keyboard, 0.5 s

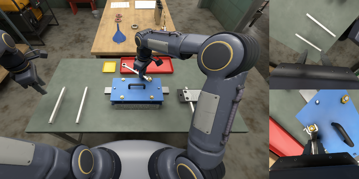R 44 515 460, 0 100 0, -59 0 -81, 19. L -408 436 314, 0 100 0, 50 0 -87, 45. Base. Head 0 55. Camera 1453, 0 82 57, 100 0 0

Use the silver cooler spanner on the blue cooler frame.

R> a5 s15 q20 x19
